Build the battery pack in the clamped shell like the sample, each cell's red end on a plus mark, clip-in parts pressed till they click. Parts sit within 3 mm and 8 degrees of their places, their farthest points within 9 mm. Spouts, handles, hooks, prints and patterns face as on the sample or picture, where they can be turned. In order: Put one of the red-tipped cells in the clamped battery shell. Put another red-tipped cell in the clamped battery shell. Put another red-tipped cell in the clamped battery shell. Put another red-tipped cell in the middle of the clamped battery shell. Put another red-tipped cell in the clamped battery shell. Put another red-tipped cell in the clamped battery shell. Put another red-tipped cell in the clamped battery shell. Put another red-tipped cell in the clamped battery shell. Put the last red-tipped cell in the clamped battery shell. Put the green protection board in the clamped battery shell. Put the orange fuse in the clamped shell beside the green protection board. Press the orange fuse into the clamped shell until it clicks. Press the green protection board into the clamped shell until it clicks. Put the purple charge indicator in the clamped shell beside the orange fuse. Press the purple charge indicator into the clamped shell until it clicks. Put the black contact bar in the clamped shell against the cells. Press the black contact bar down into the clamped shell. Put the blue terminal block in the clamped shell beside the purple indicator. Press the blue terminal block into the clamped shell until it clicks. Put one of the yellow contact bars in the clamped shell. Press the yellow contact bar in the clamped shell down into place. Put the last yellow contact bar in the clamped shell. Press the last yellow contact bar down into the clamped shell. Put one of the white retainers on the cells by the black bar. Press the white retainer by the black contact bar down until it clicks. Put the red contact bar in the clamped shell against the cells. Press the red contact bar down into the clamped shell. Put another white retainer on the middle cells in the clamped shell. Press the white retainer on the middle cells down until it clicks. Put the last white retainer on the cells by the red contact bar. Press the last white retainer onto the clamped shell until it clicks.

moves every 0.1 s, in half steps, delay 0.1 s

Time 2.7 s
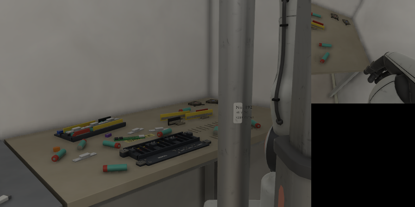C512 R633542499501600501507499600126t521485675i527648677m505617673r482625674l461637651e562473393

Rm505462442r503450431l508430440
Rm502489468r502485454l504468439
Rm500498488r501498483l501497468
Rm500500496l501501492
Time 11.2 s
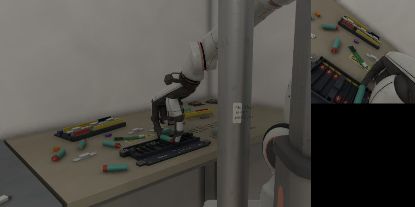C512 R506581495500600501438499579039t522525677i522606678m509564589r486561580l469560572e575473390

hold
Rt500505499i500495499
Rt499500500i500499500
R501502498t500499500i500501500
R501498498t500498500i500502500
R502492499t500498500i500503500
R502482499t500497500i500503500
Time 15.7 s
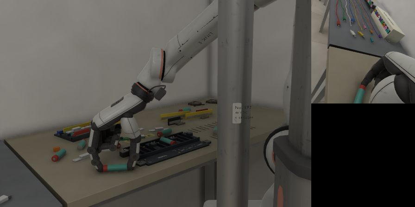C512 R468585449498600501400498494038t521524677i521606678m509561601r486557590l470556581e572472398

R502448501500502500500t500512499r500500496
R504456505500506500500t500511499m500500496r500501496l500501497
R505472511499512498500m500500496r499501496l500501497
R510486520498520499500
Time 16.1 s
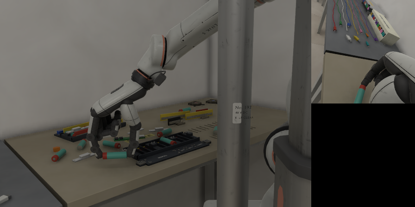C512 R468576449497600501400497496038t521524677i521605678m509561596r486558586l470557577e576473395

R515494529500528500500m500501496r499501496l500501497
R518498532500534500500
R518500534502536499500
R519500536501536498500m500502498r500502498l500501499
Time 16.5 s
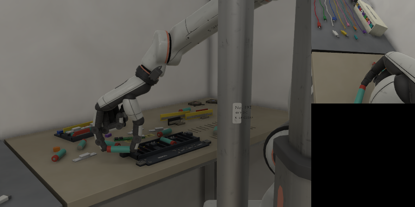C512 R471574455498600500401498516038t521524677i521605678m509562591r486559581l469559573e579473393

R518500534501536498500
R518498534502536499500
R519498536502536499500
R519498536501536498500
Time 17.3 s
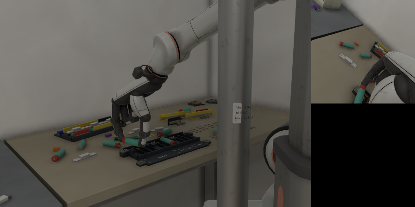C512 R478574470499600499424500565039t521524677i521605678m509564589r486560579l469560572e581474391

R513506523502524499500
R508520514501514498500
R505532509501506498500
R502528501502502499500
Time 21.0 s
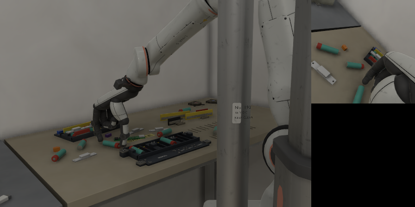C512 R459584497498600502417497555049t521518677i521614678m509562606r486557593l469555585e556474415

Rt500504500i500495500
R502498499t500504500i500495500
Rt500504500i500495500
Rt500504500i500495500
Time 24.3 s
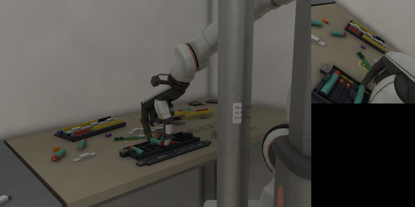C512 R497581488500600501439499579040t521524677i521607678m509564589r486561580l469560573e578473390

R502490499t500498500i500502500
R500480500t500498500i500502500
R496468499500502500500t500495500i500505500m500499502r500499502l500499502
R489462497500504500500t500491500i500510500m500499508r500500505l500500504
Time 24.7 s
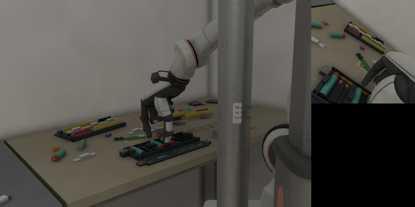C512 R497578488500600501439499579043t521522677i521609678m509564589r486561580l469559573e578473389

R467470493500510500500t500492500i500509500m500497511r500499506l500499505
R445486491500518500500m500498510r500499504l501497508
R430498487500522500500m500500508r500495506l502496505
R421498486501524502500r500497506l501498504
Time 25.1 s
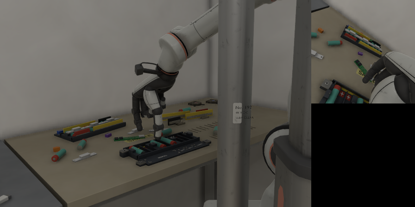C512 R488573487500600501448499585055t521514677i521619678m509561601r486559586l469557580e579473391

R419498486501526502500r500499506l501500503
R408498483501530502500m500500501r500500503
R399500482501532502500r500500502
R394498481502532501500
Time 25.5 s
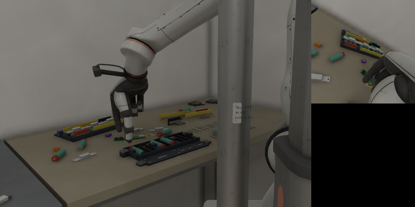C512 R468573483499600501467499594056t521513677i521619678m509562605r486557593l470556584e569472401

R397498482502532499500
R397498482501532502500
R397500482501532502500
R399502482501530502500
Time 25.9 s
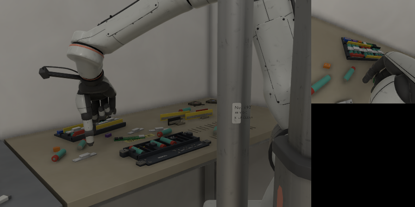C512 R444573480500600502492498600056t521513677i521619678m509562605r486557593l470556584e547476410

R405508482501528502500
R423522485498524501500
R442530488498518501500
R469526494501508502500
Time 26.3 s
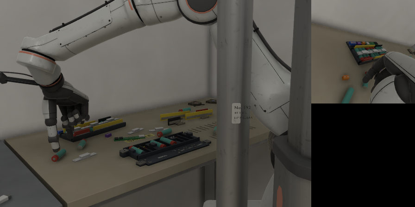C512 R425577476500600501513499599056t521513677i521619678m509562605r486557593l470556584e524486414

R491514498501502502500
hold
hold
hold
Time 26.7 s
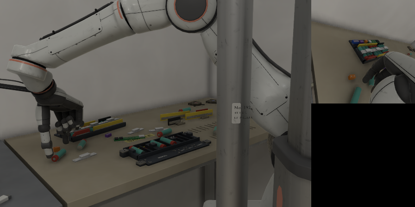C512 R422580476500600502516498599056t521513677i521619678m509562605r486557593l470556584e519489414

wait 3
R502498501
hold
hold
R502506501
R502514501t500504500i500496500
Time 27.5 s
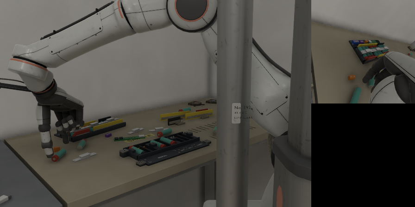C512 R422580476500600501515499599056t521513677i521619678m509562605r486557593l470556584e519489414

R502518499
R502516499t500504500i500496500
R502512499t500504500i500495500
R502508499i500495500
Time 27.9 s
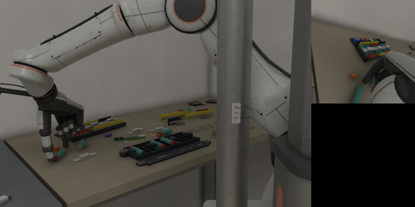C512 R422583476500600501515499599051t521517677i521615678m509562605r486557593l470556584e518490415

Rt500504500i500495500
R502500499t500504500i500495500
Rt500504500i500494500
Rt500504500i500494500
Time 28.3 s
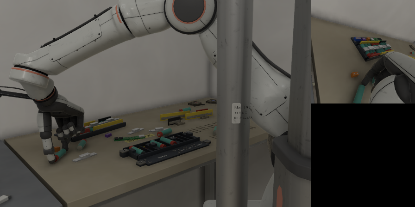C512 R422585476500600501515499599043t521521677i521609678m509562605r486557593l470556584e518490415

Rt500500499i500499500
R502496501t500504499i500496499
R502490501t501508499i501492499m500500496r500501497l500500497
R502478499t501511499i501490498r500500496l501500496
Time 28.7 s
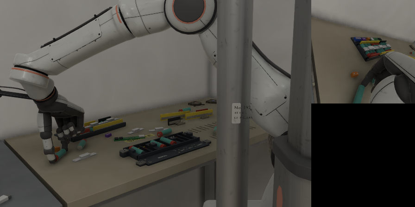C512 R422585476500600501515499599040t521522676i521606678m509562605r486557593l470556584e518490415

R504458501m500500495r500500496l501501496
R513444502500496500500t500512499i501489498m500500495r500500496l501501496
R540454507500488500500r500500496
R567470514500482500500i501490499m500500496r500501496l500501497
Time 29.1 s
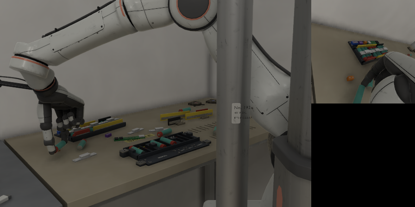C512 R423577476500600502514498599039t522523677i521605678m509562599r486557588l470557579e521488414

R589484520498476501500m500500496r500501496l500501497
R602494520498470501500
R608498521500468500500t501511499m500500496r499501496l500501497
R608498521500470500500
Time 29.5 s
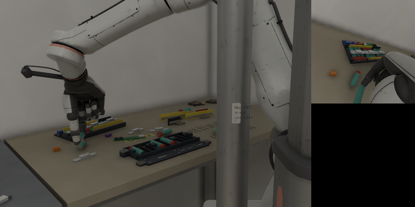C512 R441573480499600501496499600038t521524677i521605678m509562594r486558583l470558576e541478411

R609498523500470500500t501510499i501488498m500501497r499501497l500501498
R611498522499470498500m500502498r500502498l500501498
R609498523499470498500
R604498522500470500500
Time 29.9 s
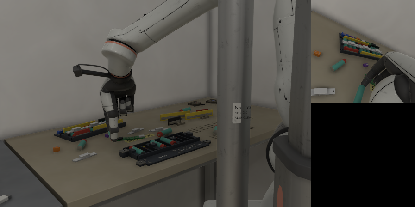C512 R465573484499600501472499596039t521524677i521605678m509563590r486559580l469559573e563472404

R595498518500474500500
R580498516499478498500
R575500514499478498500
R572502512499480498500
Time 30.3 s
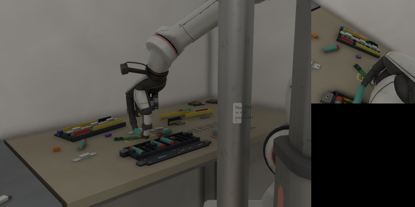C512 R486573489498600500452499588039t522524677i521605678m509564589r486560579l469560572e576473394

R570504513499480498500
R551516512499484498500
R531532508500492500500
R515534502
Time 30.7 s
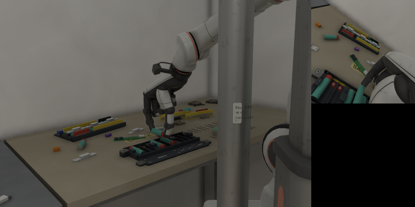C512 R500575491499600500440499580039t522524677i521605678m509564589r486560579l469560572e578474388

R506524500501498498500
R502514499
R501510498500500500500
R502506499
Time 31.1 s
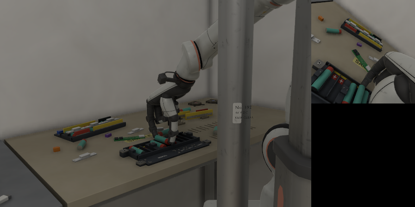C512 R501581492500600501439499579039t522524677i521605678m509564589r486560579l469560572e577473390

hold
hold
Rt499510499i501490499r499501500
R503500497t500504500i501495500r500501500
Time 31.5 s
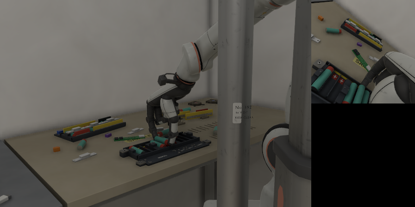C512 R501581492499600501439499579039t522524677i521605678m509564589r486560579l469560572e577473390

Rt500499500i500501500r500499500
R502498499r500499500
R502492499t500498500i500501500
R502482501t500498500i500502500
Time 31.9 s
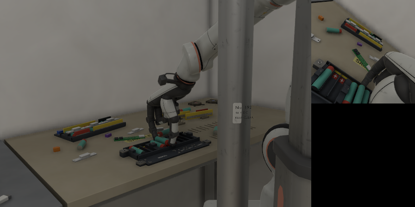C512 R502581492499600501439499579042t521522677i521607678m509564589r486559580l469560572e577473390

R503470503500502500500t500496500i500504500m500500501r500500501l500500501
R507464504500504500500t500492500i500510500m500499507r500499503l500499502
R521472515500510500500t500492500i500510500m500497510r500498508l501497507
R537486527500518500500t500495500m500498511r500499506l502495507
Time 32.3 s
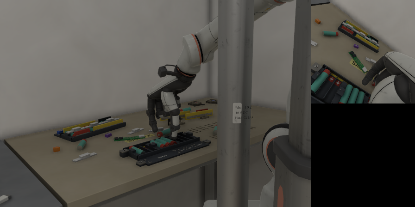C512 R503575493499600501441499581051t521516677i521615678m509563594r486559582l468559574e578474387

R552498537500528500500m500500508r500499504l501498507
R563500546500534500500i500501500m500501505r500500503
R568500549500534500500r500500503l500501504
R571500550501536498500m499500502r500500503
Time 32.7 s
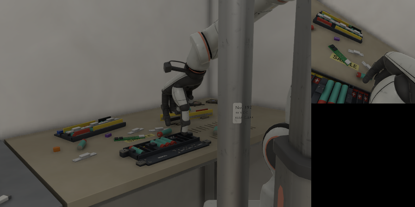C512 R514574501498600500460499591056t521513677i521619678m509562604r486557589l469556582e577474386

R568500549501536498500r500500503l501500502
R569498551503536497500m500500501r500500503
R568500549503536497500r500500503
R568500549501536498500
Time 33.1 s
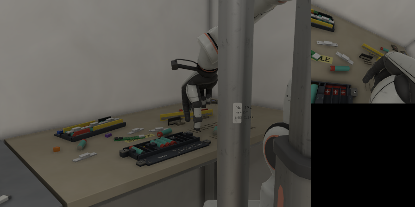C512 R529574512498600501486499599056t521513677i521619678m509562606r486557592l470556584e574473388

R568498549501536498500
R568500549503534497500
R564502548503532497500
R555506540501530496500
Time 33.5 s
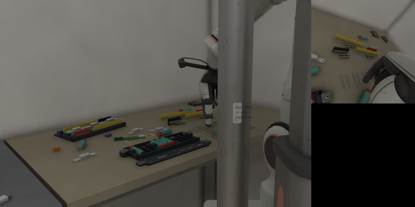C512 R544574522498600501512499599056t521513677i521619678m509562606r486557594l470556584e571472394

R541516528501522496500
R523526516501512498500
R512524507501506498500
R504516501
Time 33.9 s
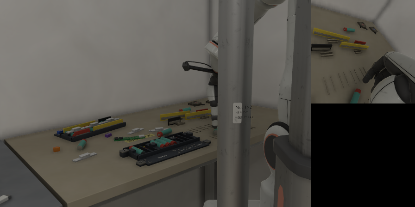C512 R552579528499600501526499597056t521513677i521619678m509562606r486557594l470556584e569472401

hold
R500500500502500499500
hold
hold
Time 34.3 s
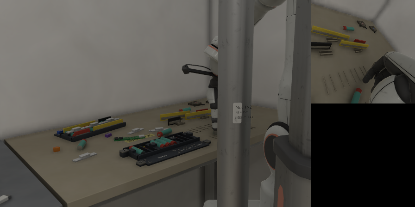C512 R552580528500600502526498597056t521513677i521619678m509562606r486557594l470556584e569472402

R501500498
hold
R501504498t500505500i500496500
R501514496500496500500
R501522496i500496500
R501518498t500504500i500495500
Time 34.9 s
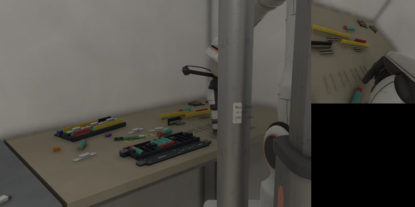C512 R552582527500600502525498597051t521517677i521616678m509562606r486557594l470556584e569472403

R502510499t500504500i500495500
R502504499t500504500i500495500
Rt500504500i500495500
Rt500504500i500494500
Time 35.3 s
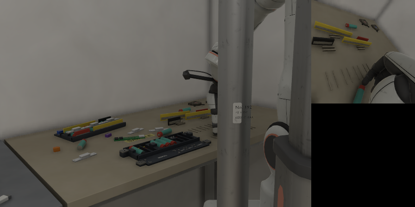C512 R552584527500600502524498597044t521521677i521611678m509562606r486557594l470556584e569472404

Rt500504500i500494500
Rt500501500i500498500
Rt500504499i500495499m500500499r500500499
Rt501509499i501492499m500499495r500500496l500500496
R502494499t500511498i501490498l501500496
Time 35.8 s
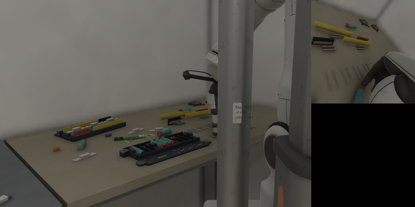C512 R552585527500600502524498597039t521523677i521606678m509562605r486557593l470556584e569472404

R502488499m500500495r500500496l501501496
R499472498500498500500t500511499i501489499m500500495r500500496l501501496
R497456497500496500500t501511499i501489499r500500496
R489452491500490500500m500500496r500501496l500501497
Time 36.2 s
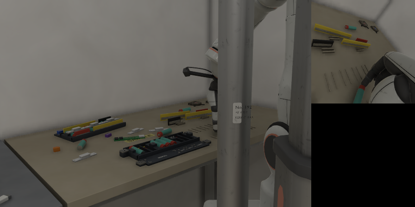C512 R552581527500600502523498597038t521524676i521606678m509562598r486557587l470557578e569472402

R479464485500482500500m500500496r499501496l500501497
R470480477500474500500
R465492473498468501500m500500496r499501496l500501497
R461498472499466502500
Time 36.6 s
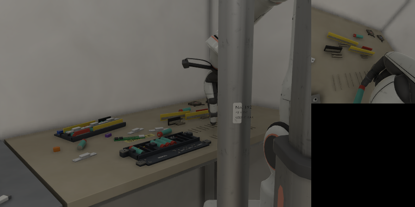C512 R546574524501600502508498600038t521524677i521606678m509562593r486558583l470558575e571472396

R461500472499464502500m500501497r500502497l500501498
R460500470499464502500
R458500471499464502500m500502498r500502499
R458498471499464502500
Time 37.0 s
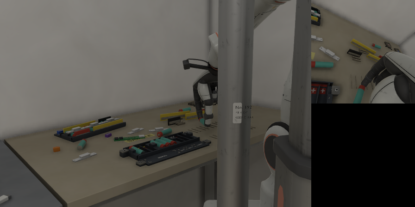C512 R537574518500600502481498598038t521524677i521606678m509563590r486560580l469559572e572473392

R458498471499464502500
R460498470499464502500
R460500470499466502500
R463502473499468502500
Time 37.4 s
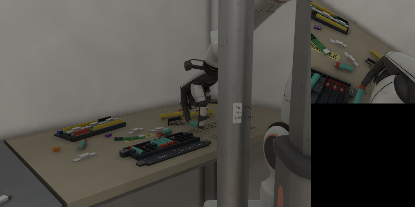C512 R528574511500600502455499589039t521524677i521606678m509564589r486561580l469559572e572473390

R469504478498472501500
R478514483499480502500
R489526491499490502500
R496530495
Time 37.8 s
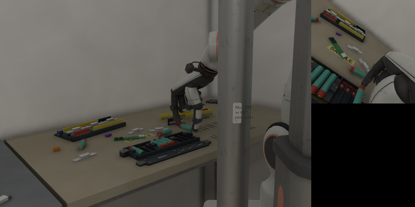C512 R522576507500600502440499580039t521524677i521606678m509564589r486561580l469559572e572473391

R499522498
R501514498
R502510499
R502506499
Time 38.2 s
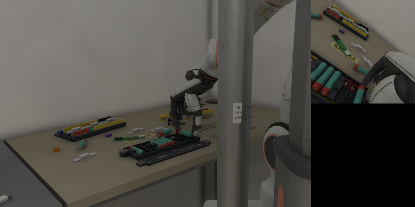C512 R522581507500600501439499580039t521524677i521606678m509564589r486561580l469559572e572473393

hold
hold
Rt500505499i500494499
Rt500499500i500499500
R501500498i500501500
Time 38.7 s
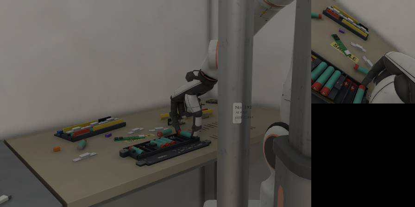C512 R522581507500600502439499580039t521524676i521606678m509564589r486561580l469559572e572472394

R502496499t500498500i500502500
R502476499t500498500i500502500
R502458499t500497500i500503500
R502456499t500493500i500508500m500498507r500498506l500500503
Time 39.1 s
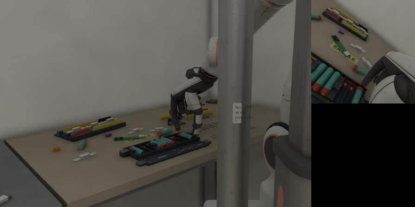C512 R522578507500600502439499580043t521522676i521609678m509564589r486561580l469559572e572473393

R500468500t500491500i500511500m500497510r500498505l500499505
R500482500t500494500m500499512r500496506l502496506
R502496499498498501500m500500509r500499507l501497507
R502500499m500501506l500500504
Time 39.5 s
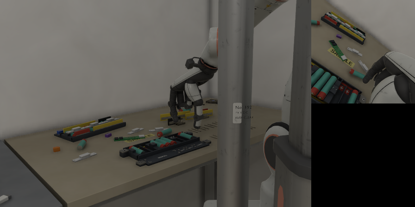C512 R522572507500600501439499580056t521514677i521619678m509561600r486557586l470556578e573473390

Rr500501505l500501504
Ri501500500r500500503l501500502
Rm500500501
Rr500500501l500499501 B502498500
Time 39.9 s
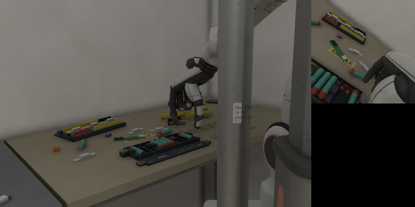C512 R522573507499600501439499579056t521513676i521620678m509562605r486557593l470556583e572473390

Rr500500501l500499501 B507492500
B515483500
B523474500
B529467500
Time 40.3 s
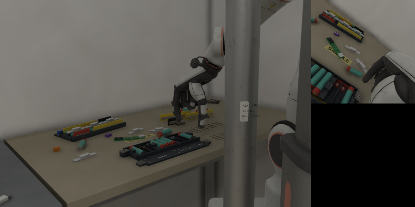C512 R527572511500600501439499579056t521513676i522620678m509562605r486557594l470555584e576473393

B535461500
B539456500
B541454500
B542453500
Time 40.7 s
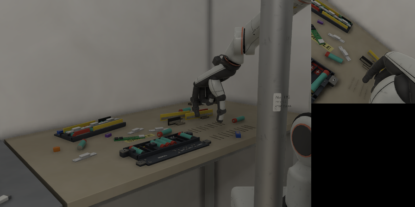C512 R546573526500600501439499579056t521513676i522620678m509562605r486557594l470555584e594473407

B542452501
B541454501
B537458500
B533463500
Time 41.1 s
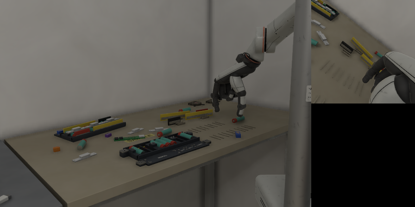C512 R567573542499600501439499579056t521513676i522620678m509562605r486557594l470555584e616473424

B527469500
B520477500
B513486500
hold
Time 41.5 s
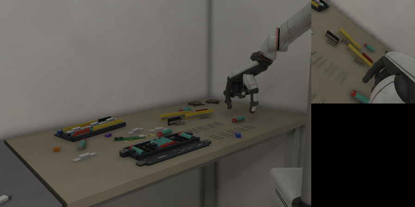C512 R581573553499600500439499579056t521513676i522620678m509562605r486557594l470555584e631473435

hold
hold
hold
hold
